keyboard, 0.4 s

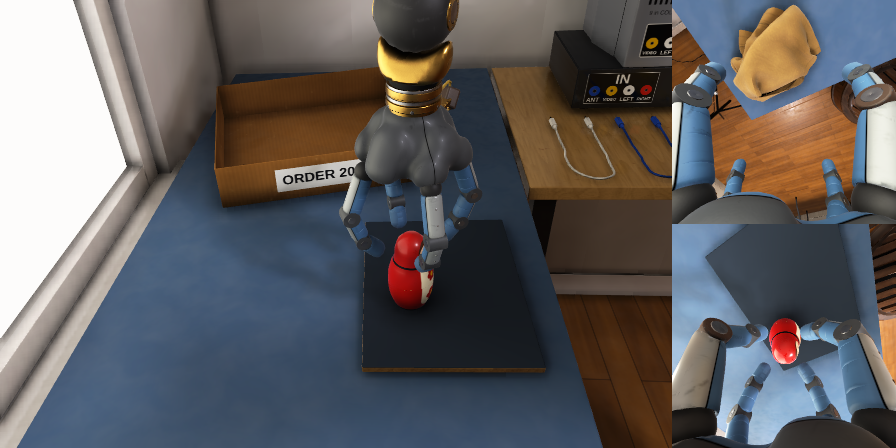R 67 453 577, 0 100 0, 25 0 -97, 69, tips 0 -44 179, 45 0 179, 0 45 179, -44 0 178. L 127 319 -233, 0 100 0, -25 0 97, 195, tips 0 110 179, 110 0 179, 0 -110 179, -110 0 179. Camera 571, -4 59 80, 100 6 0

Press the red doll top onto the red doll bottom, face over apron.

R> r64
